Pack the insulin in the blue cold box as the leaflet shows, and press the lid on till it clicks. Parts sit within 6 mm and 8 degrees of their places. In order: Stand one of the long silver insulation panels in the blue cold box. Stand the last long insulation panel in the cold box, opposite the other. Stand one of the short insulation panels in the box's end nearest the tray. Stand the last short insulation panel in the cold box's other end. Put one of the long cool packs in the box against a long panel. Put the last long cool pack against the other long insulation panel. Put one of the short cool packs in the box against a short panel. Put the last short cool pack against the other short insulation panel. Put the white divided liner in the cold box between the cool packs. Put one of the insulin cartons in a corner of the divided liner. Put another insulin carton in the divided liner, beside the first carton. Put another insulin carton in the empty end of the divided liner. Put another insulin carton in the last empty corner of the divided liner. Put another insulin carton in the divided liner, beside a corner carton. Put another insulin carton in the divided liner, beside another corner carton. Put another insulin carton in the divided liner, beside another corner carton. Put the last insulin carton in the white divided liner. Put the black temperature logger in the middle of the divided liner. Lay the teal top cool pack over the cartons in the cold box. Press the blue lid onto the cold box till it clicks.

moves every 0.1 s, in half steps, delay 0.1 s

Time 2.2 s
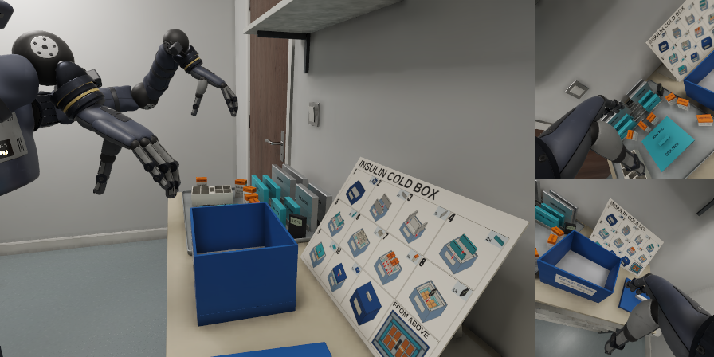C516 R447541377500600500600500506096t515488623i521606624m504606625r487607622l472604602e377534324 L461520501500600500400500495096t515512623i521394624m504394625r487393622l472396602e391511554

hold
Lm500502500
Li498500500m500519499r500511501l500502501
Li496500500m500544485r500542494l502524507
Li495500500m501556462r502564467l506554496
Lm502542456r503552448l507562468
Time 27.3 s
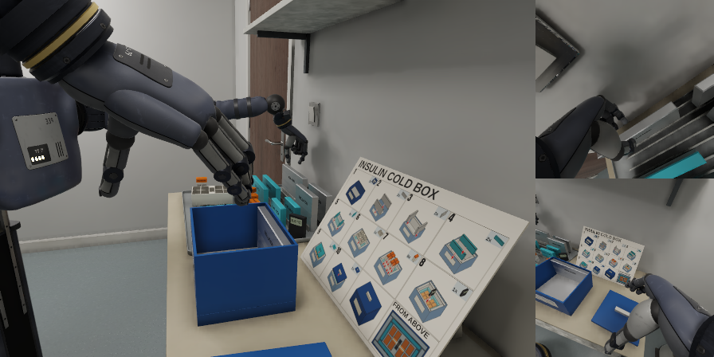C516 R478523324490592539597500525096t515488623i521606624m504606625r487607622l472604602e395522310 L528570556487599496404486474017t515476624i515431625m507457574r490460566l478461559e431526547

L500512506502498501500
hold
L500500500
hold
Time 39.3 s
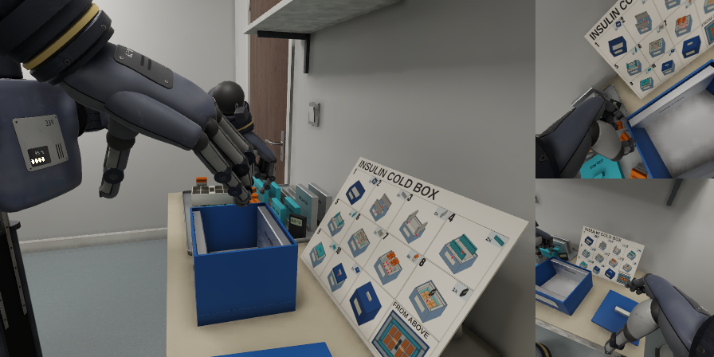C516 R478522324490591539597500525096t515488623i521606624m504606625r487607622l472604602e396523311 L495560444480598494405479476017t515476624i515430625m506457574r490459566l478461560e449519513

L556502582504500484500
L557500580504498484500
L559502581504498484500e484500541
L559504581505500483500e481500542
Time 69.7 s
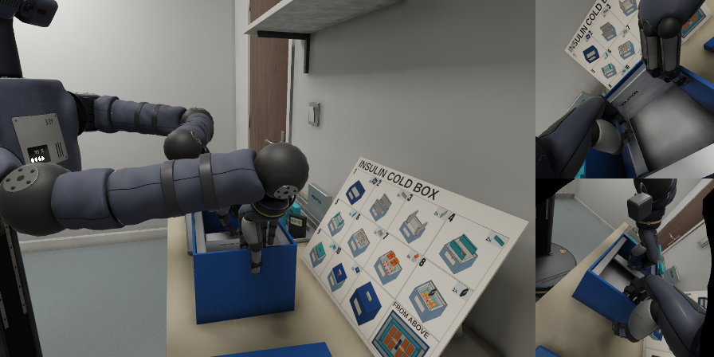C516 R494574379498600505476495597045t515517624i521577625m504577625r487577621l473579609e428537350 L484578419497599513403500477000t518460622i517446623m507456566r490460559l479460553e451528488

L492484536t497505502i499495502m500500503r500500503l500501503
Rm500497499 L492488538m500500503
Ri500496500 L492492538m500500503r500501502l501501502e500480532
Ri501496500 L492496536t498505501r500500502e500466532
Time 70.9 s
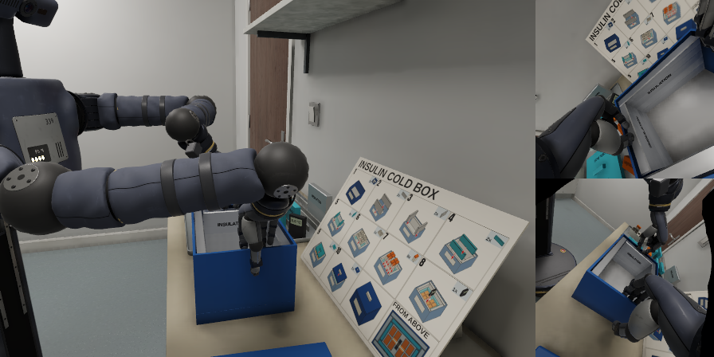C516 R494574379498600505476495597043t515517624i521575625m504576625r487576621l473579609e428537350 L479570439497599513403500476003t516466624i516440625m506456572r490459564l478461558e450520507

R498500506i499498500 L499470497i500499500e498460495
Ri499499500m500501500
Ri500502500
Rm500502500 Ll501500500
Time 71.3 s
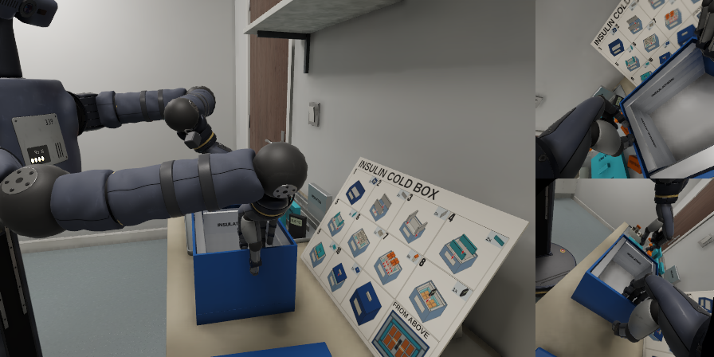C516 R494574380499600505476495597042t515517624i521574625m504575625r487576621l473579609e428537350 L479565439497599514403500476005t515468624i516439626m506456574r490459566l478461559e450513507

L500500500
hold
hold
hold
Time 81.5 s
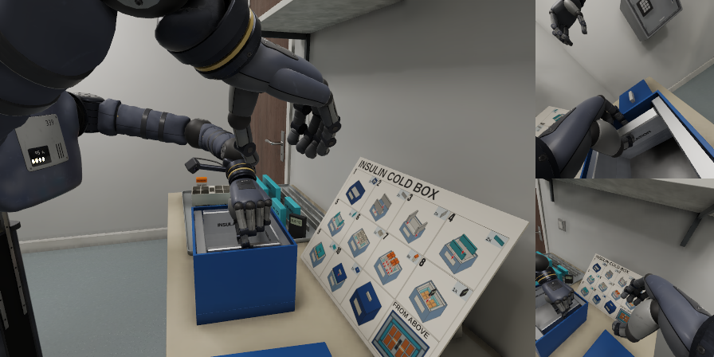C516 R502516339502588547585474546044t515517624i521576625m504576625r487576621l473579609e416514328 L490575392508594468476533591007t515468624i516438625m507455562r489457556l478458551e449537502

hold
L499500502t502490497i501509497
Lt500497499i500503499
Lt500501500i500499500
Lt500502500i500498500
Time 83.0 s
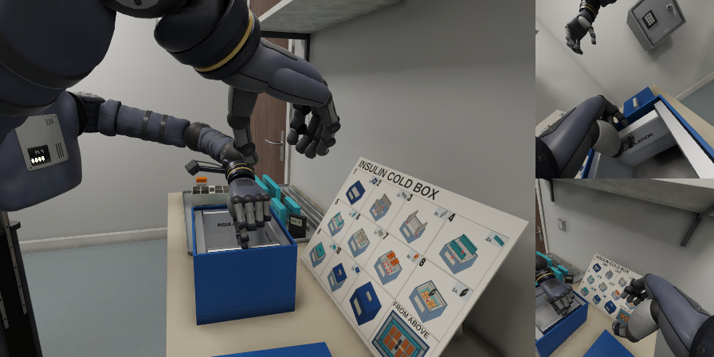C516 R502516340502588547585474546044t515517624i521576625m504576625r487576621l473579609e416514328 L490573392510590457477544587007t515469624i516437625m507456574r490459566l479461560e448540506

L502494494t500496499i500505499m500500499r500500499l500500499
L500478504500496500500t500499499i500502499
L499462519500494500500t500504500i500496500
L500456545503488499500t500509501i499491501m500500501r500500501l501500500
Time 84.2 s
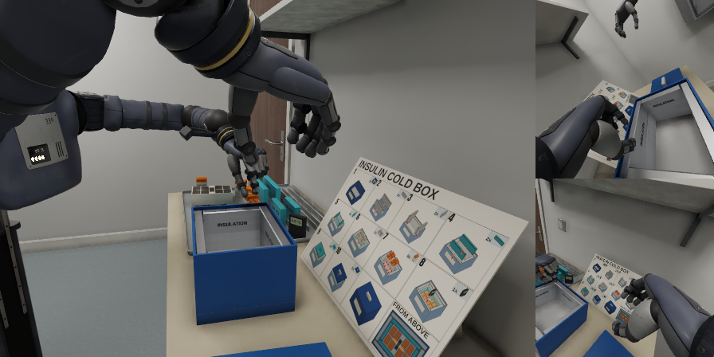C516 R502516339502588547585474546044t515517624i521576625m504576625r487576621l473579609e416514328 L491559432524591468443540572016t515475624i515432626m507456575r490459566l479461559e437529538

L502498604504470501500
L502502604504470501500
L501504606503468503500
L501504606503468503500e440488554
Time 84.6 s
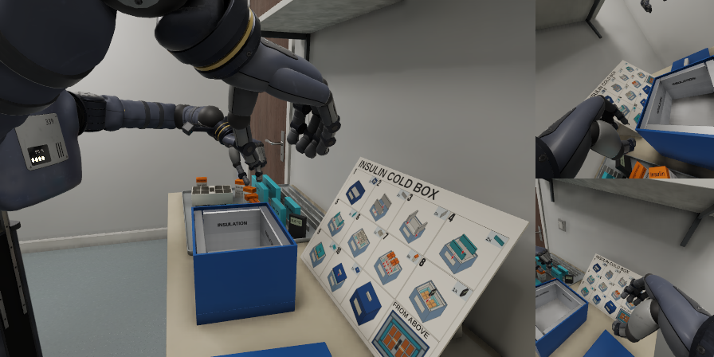C516 R502516339502588547585474546044t515517624i521576625m504576625r487576621l473579609e416514328 L492559456530592476427538557016t515475624i515432626m507456575r490459566l479461559e426529552

L502504604501470503500e441486546
L502506604501470503500e441490541
L502508604503468503500e442492538
L500510603503468503500e445490532
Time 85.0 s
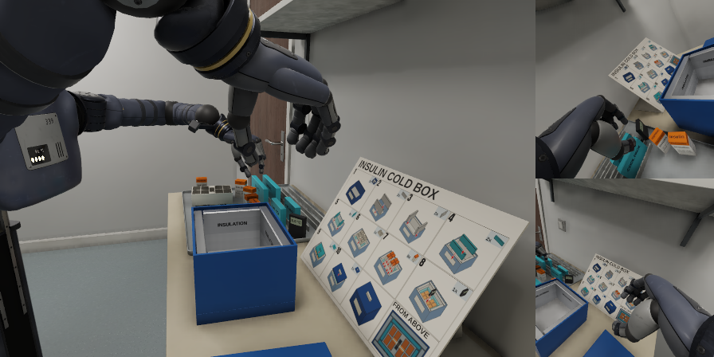C516 R502516339502588547585474546044t515517624i521576625m504576625r487576621l473579609e416514328 L492560480533593484415536538016t515475624i515432626m507456575r490459566l479461559e412527563

L502510604503470503500
L504510605501470503500
L504512605501468503500
L502516604500468504500
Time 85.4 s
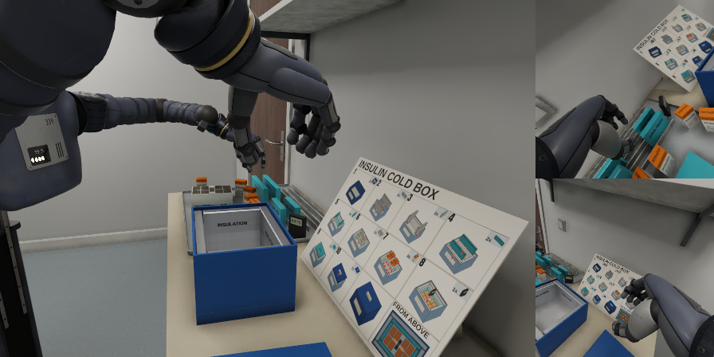C516 R502516339502588547585474546044t515517624i521576625m504576625r487576621l473579609e416514328 L493562504533594493408534517016t515475624i515432626m507456575r490459566l479461559e400525569

L503518602500470504500
L503520602501470503500
L503526602501470503500
L503532598501470503500
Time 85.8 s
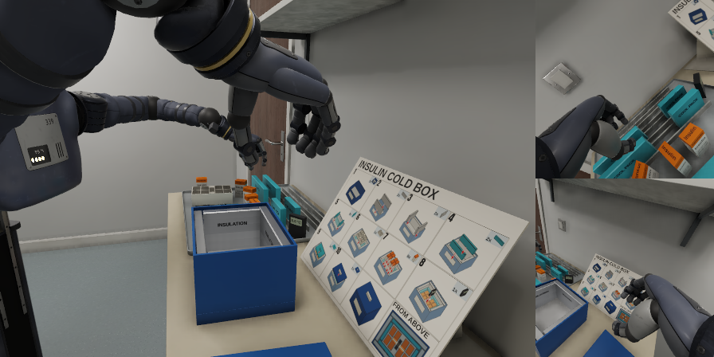C516 R502516339502588547585474546044t515517624i521576625m504576625r487576621l473579609e416514328 L493567527531595501405531495016t515475624i515432626m507456575r490459566l479461559e390523573

L504538589501474503500
L502546572501478503500
L501550552501484503500
L501540530
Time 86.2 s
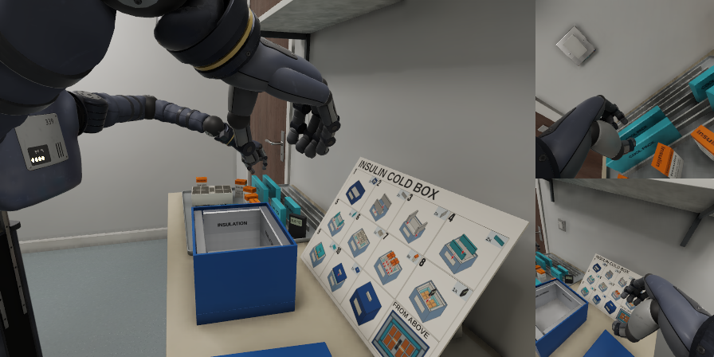C516 R502516339502588547585474546044t515517624i521576625m504576625r487576621l473579609e416514328 L494576545529596507407529477016t515475624i515432626m507456575r490459566l479461559e386523574

L500526511500496500500
L499514502
hold
hold
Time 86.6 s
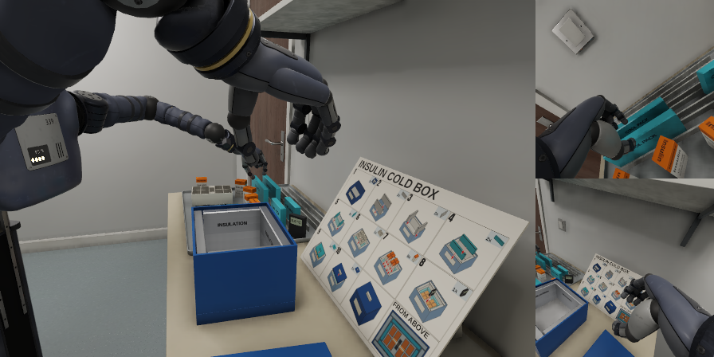C516 R502516339502588547585474546044t515517624i521576625m504576625r487576621l473579609e416514328 L494581548528596508408529474016t515475624i515432626m507456575r490459566l479461559e387523573

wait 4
L501498498
hold
hold
hold
L502518501
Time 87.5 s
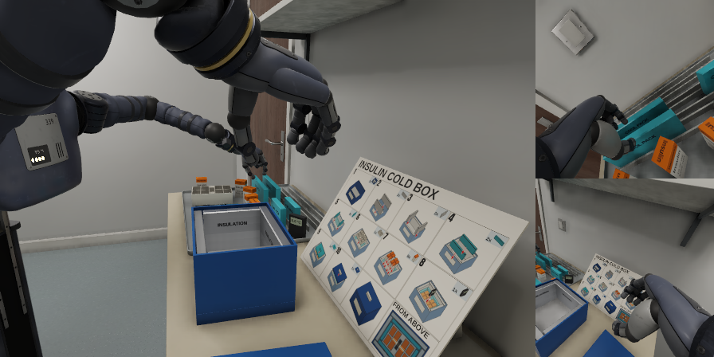C516 R502516339502588547585474546044t515517624i521576625m504576625r487576621l473579609e416514328 L494581548528596508408529474016t515475624i515432626m507456575r490459566l479461559e387523573

L504536500t500499500i500501500
L504540500t500494499i500505499m500500499r500500499
L502534501t500497500i500503500r500501500
L499522502t500495499i500505499r500500499
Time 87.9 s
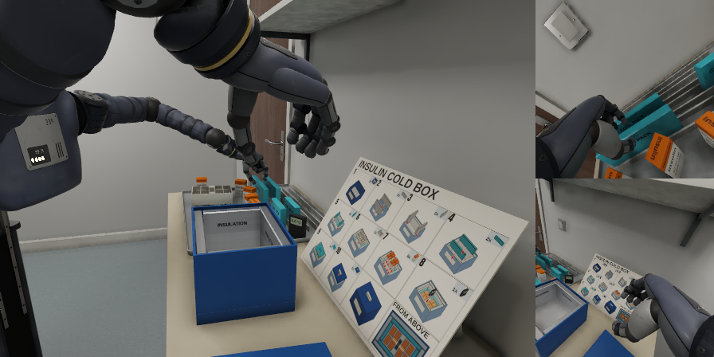C516 R502516339502588547585474546044t515517624i521576625m504576625r487576621l473579609e416514328 L495587548528596508408529474014t515474624i515433625m507456574r490459566l479461559e389525573

L498506499t500501500i500499500r501500500
Lt500501500i500499500m500500501
Lt500498501i500502501
Lr499500500
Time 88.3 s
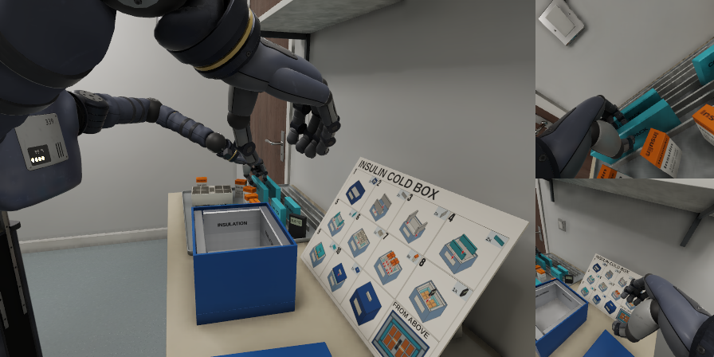C516 R502516339502588547585474546044t515517624i521576625m504576625r487576621l473579609e416514328 L494590548528596508408529474011t515471624i515435625m507456574r491460566l479461559e389526573

Lt500496500i500505500r499500500
Lt500494500i501507500
Lt500496499i501505499
Lt500491497i501510497m500500498r500500498l500499499
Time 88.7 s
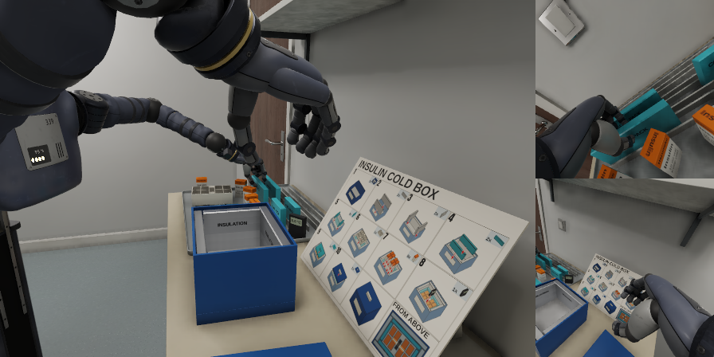C516 R502516339502588547585474546044t515517624i521576625m504576625r487576621l473579609e416514328 L494590548528596508408529474007t515469625i515438626m507456575r490460566l479461559e389525573

Lt501486495i502515494m500500497r500500497l500500497
Lt501484495
L500496500t501483495i502514495m500500497r500500497l501500497
L500476496500502500500m500500497r500500497
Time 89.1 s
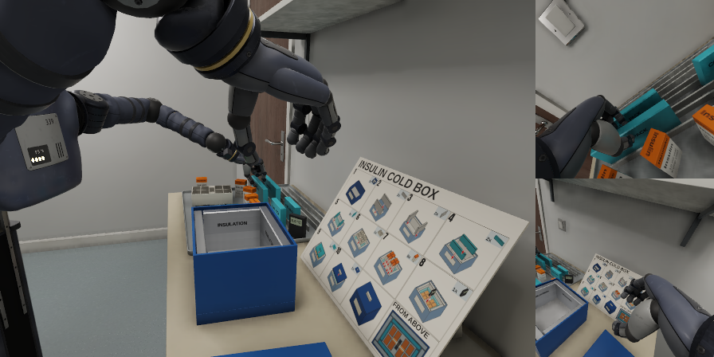C516 R502516339502588547585474546044t515517624i521576625m504576625r487576621l473579609e416514328 L494590548528596508408529474005t515468624i516440625m507456572r490460563l479461557e389525573

L500450489m500500497l501499498
L499430476500502500500t501484495m500500497r500500497l500500498
L498420461500504500500
L497420443500506500500t502484495m500500497r500499497l500500498
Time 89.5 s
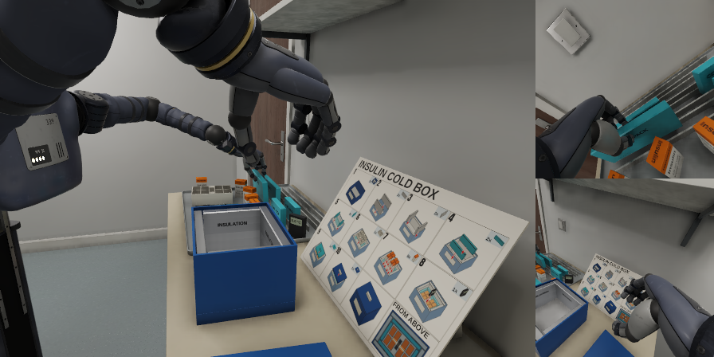C516 R503516340502588547585474546044t515517624i521576625m504576625r487576621l473579609e416514328 L494581545528596507407529476005t515468625i516440625m507456569r490460560l479460554e388524573

L497426426499508502500
L497436415499508502500m500500497r500499498l500499498e538500491
L495442410499510502500e544498487
L494448405499510502500m500500497r500499499l500499499e552500482
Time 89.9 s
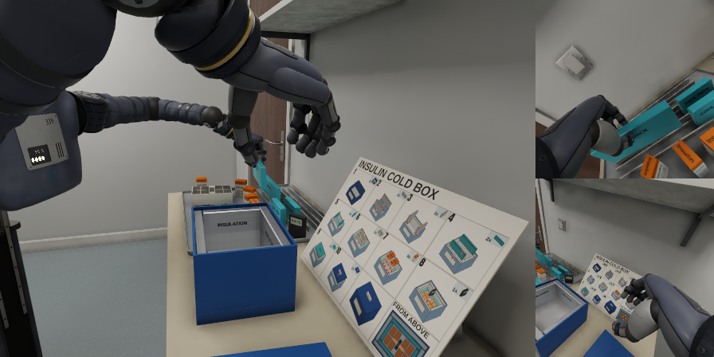C516 R502516340502588547585474546044t515517624i521576625m504576625r487576621l473579609e416514328 L494563527528596505406528481005t515468625i516440625m507456565r490459557l479460552e395524571

L496456402501510503500e561504477
L496460400501510503500e567502471
L494464399499510502500m500499499r499499499l500499500e570500463
L494466399499510502500e569498461
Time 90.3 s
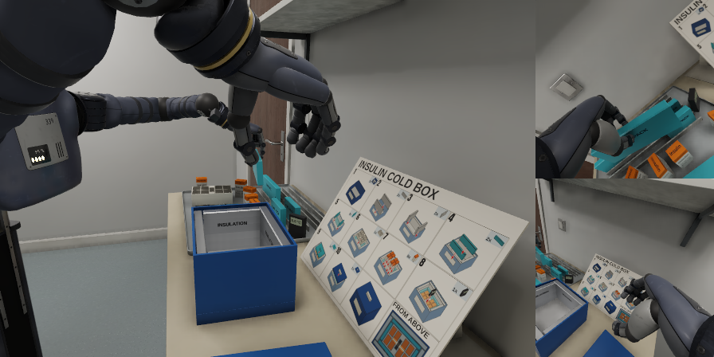C516 R502516339502588547585474546044t515517624i521576625m504576625r487576621l473579609e416514328 L493555508526596504404527488005t515468625i516440625m507456563r490458557l478459551e406524567

L495468397499510502500e571496455
L495472397499512502500e570494448
L495474397499512502500e572490438
L495476397499510502500
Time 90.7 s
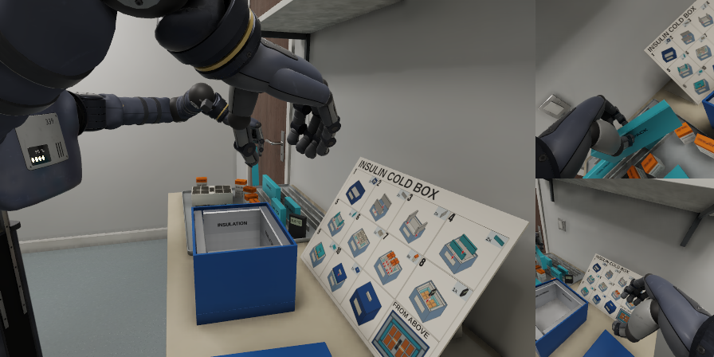C516 R502516339502588547585474546044t515517624i521576625m504576625r487576621l473579609e416514328 L492548485525597501403525496006t515468625i516440625m507455562r489458556l478458551e422523556

L493476396499510502500
L494476395499512502500
L494480395499512502500
L494482395500510500500e550486416
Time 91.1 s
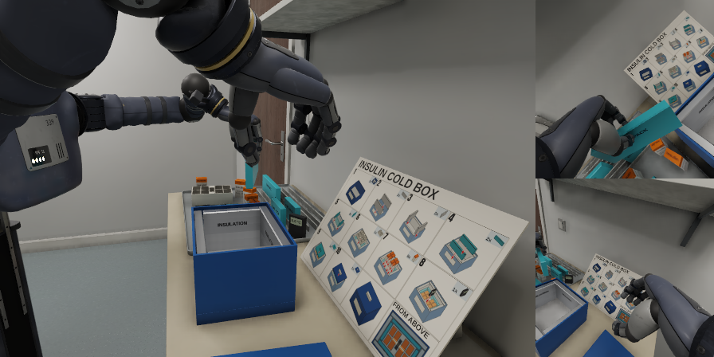C516 R503516339502588547585474546044t515517624i521576625m504576625r487576621l473579609e416514328 L491543462523597499403524504006t515468625i516440625m507455562r489458556l478458551e436521541

L494484395500510500500e543480412
Re497498497 L494490395499512502500e535484411
L496494395499512502500e531492415
L494502399499510502500e525494415
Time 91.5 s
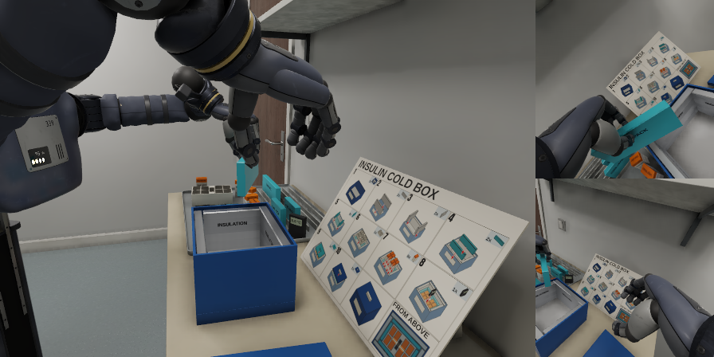C516 R503517339502588547585474546044t515517624i521576625m504576625r487576621l473579609e416514328 L490540438522598497403522512006t515468625i516440625m507455562r489458556l478458551e446518521

L493516407500510500500e518502421
L495526425500508500500e511510438
L497534447500506500500e507514455
L498532471
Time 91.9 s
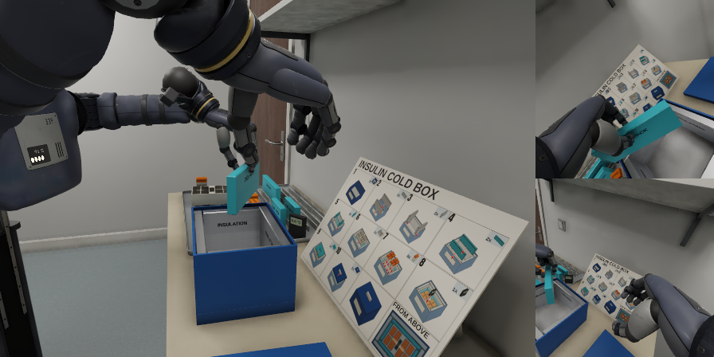C516 R502516339502588547585474546044t515517624i521576625m504576625r487576621l473579609e416514328 L489544418521598496404521519006t515468625i516440625m507455562r489458556l478458551e450518504

L497524490
L498512499
hold
hold
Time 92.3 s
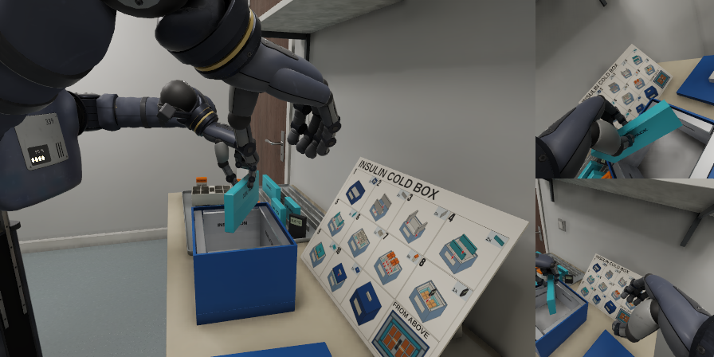C516 R502516339502588547585474546044t515517624i521576625m504576625r487576621l473579609e416514328 L489550414521598496404521520006t515468625i516440625m507455562r489458556l478458551e451521501

L499498502t503483495r500499500
L499498502
hold
hold
L501522498500498500500
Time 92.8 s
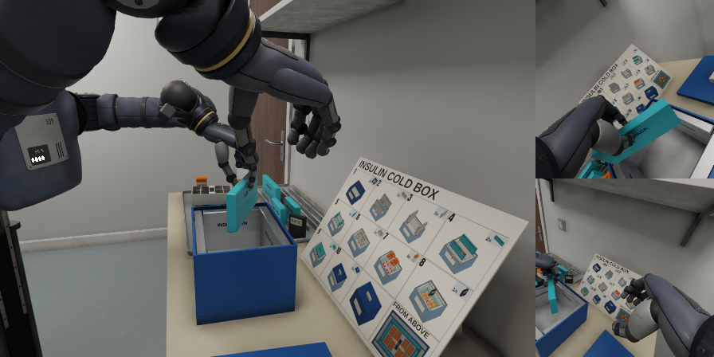C516 R502516339502588547585474546044t515517624i521576625m504576625r487576621l473579609e416514328 L489550414521598496404521520006t516468625i516440625m507455562r490457556l478458551e451521501

L501546498500496500500
L499568497
L498578499501498498500e497538501
L501578503501490492500e497538497
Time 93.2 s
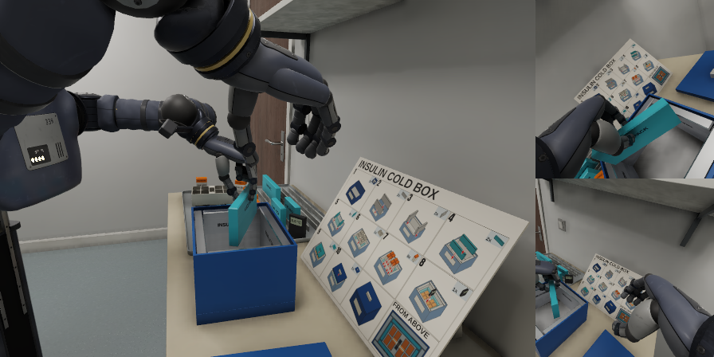C516 R502516339502588547585474546044t515517624i521576625m504576625r487576621l473579609e416514328 L489559414521598496404521519005t516468625i516440625m507455562r490457556l478458551e451527501

L507566503499482487500e497536486
L510550502500474485500
L513534501501470481500
L514528501502468479500
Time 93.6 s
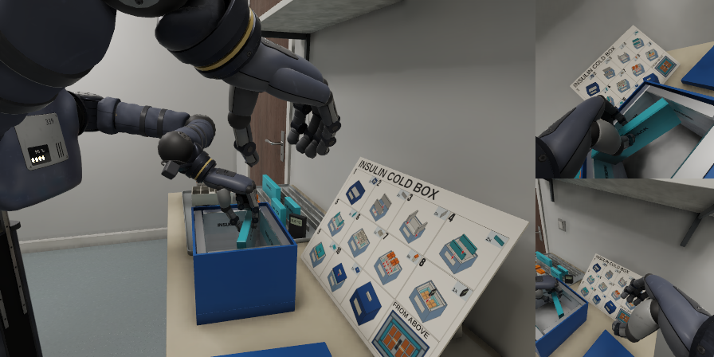C516 R502516339502588547585474546044t515517624i521576625m504576625r487576621l473579609e416514328 L491574414529596499404529506006t516468625i516440625m507455562r490457556l478458551e450534498

L516526502501468481500t500484495
L514526503500470483500
L512526503500474483500
L508524501500484489500
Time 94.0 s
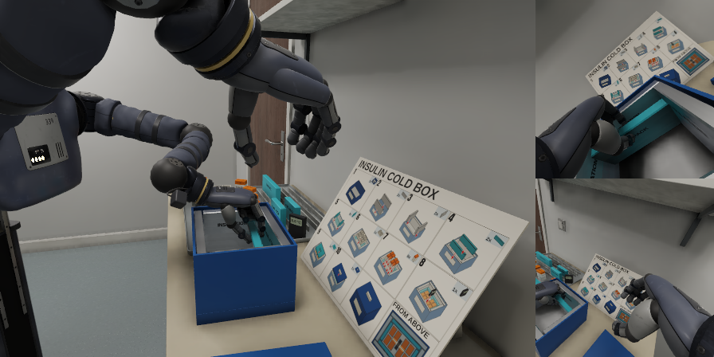C516 R502516339502588547585474546044t515517624i521576625m504576625r487576621l473579609e416514328 L495580415541591508411542484006t516468625i516440625m507455562r490457556l478458551e449540488

L502522501
L499512502e500500500
hold
hold
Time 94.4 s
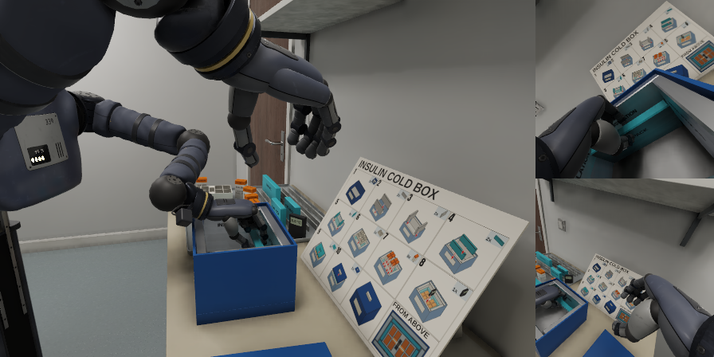C516 R502516339502588547585474546044t515517624i521576625m504576625r487576621l473579609e416514328 L496585415545589511414546478006t515468625i516440625m507455562r490457556l478458551e448543484

hold
L500500500t502488496i502510497
Lt501496499i501503499
Lt500501500i500499500
Lt500502500i500498500
Lt500503500i499497500
Lt500503500
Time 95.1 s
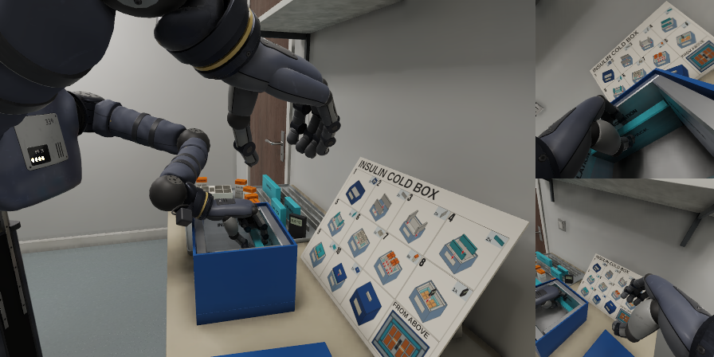C516 R502516339502588547585474546044t515517624i521576625m504576625r487576621l473579609e416514328 L496585415545589511414546478008t515470625i516438626m507455562r490457556l478458551e448543484

hold
hold
hold
hold
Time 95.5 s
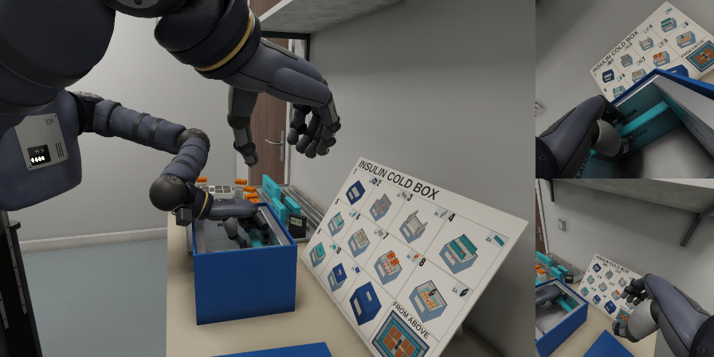C516 R502516339502588547585474546044t515517624i521576625m504576625r487576621l473579609e416514328 L496585415545589511414546478012t515473625i515436626m507455562r490457556l478458551e448543484

L498498499
L498490499500500494500
L498484499503500488500t500494500i500504500m499502512r500503510l501503508
L499486502t501494499i501505499
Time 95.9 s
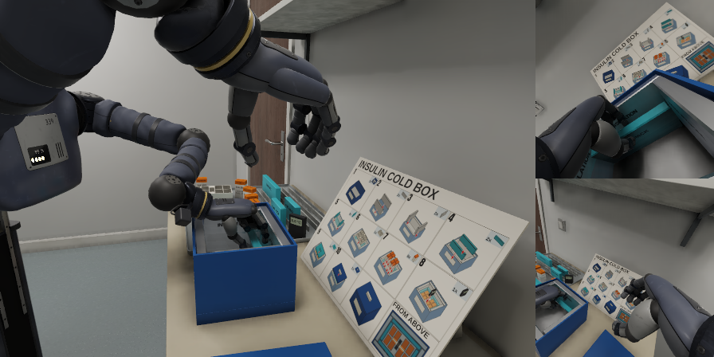C516 R502516339502588547585474546044t515517624i521576625m504576625r487576621l473579609e416514328 L496583415548587512416549479013t515473625i515436626m507455562r490457556l478458551e448542484

L504492501t501489497i502510497m499501507r500502506l501501505
L506498502t501485495i502515495m500499498r500499498l500499498
L504496501t501487496i502512496m500500497r500500497l501499497
L501476503t500496499i500504499m500500497r500500497
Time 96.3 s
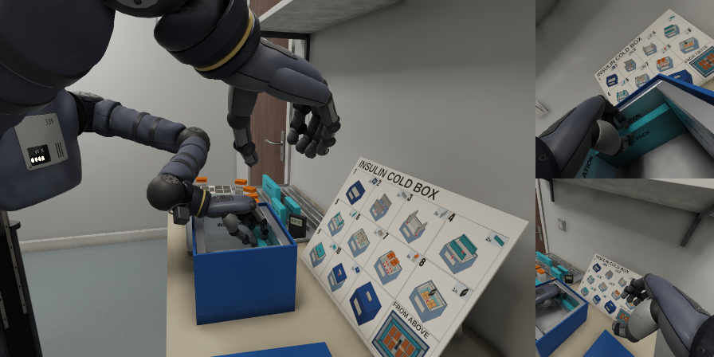C516 R502516339502588547585474546044t515517624i521576625m504576625r487576621l473579609e416514328 L497582415550586512417551479000t516464623i516442624m506457571r490460564l479460557e448542484

L499454502t500499500i500501500m500500498r500500498l500500499
L501440509t499506502i499494502m500500502r500500501l500500502e508466512
L502438522499500504500t499511502i498488502m500500502r500500502e509462525
L504448549499500508500t500513502i499486502m500499503r500501503l500500503e508470550
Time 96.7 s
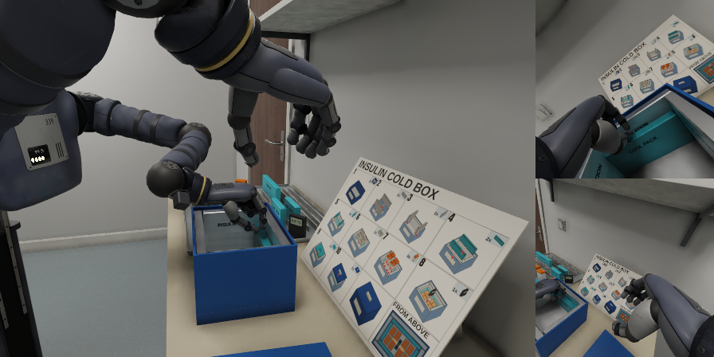C516 R502516339502588547585474546044t515517624i521576625m504576625r487576621l473579609e416514328 L497573416549586512417551479000t516462623i516446624m506456569r490460561l478460555e449537486

L507460576497500512500t500510501m500500502r500500502e504478577
L510472594496500516500m500500502r500500502e498480598
L511484603495500519500m500500502r500500502l500500501e490486601
L510490607495498519500m500500502e482490607
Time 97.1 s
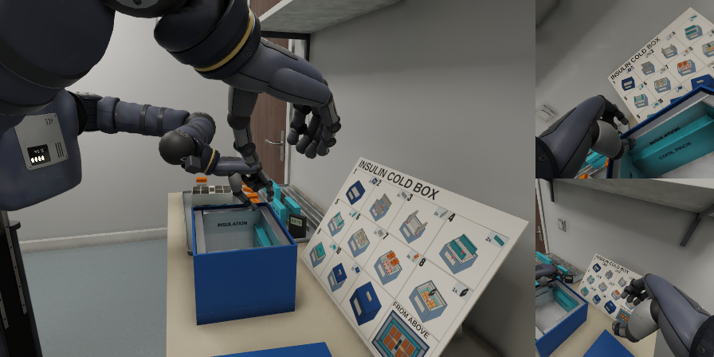C516 R502516339502588547585474546044t515517624i521576625m504576625r487576621l473579609e416514328 L498564434540591510412541478015t515474624i516432626m506456573r490460565l478460558e449531507

L510492605495498517500r500500501e474492604
L510496605497500518500l501501501e468492599
L510500605497500518500e462496591
R500500500 L510502605495500517500e457494588
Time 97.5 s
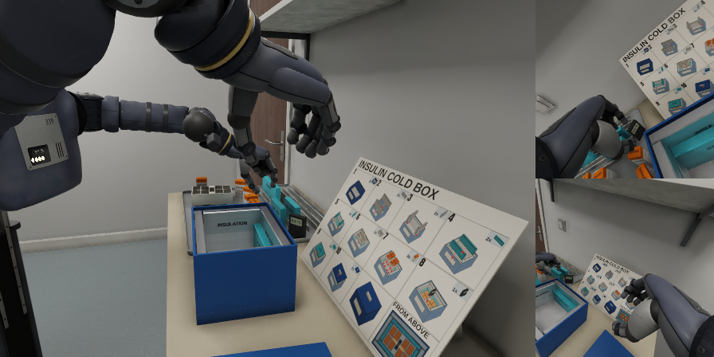C516 R502516339502588547585474546044t515517624i521576625m504576625r487576621l473579609e416514328 L500563454529596507407529476016t515475624i516431626m506456574r490460566l478460559e445530524

L510504605495500519500e452494584
L512504608495498519500e452490574
L512504606495498517500
L510506605495500517500
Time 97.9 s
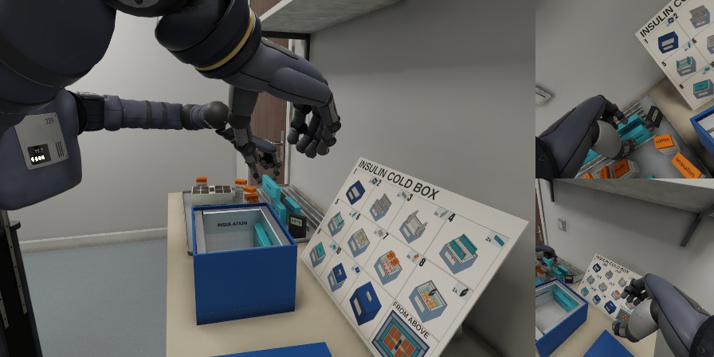C516 R502516339502588547585474546044t515517624i521576625m504576625r487576621l473579609e416514328 L502564478514599503404515475016t515475624i516431626m506456574r490460566l479461560e434528542

L510508605495500517500
L510510605497500518500
L510510605497500518500
L510512605495498517500
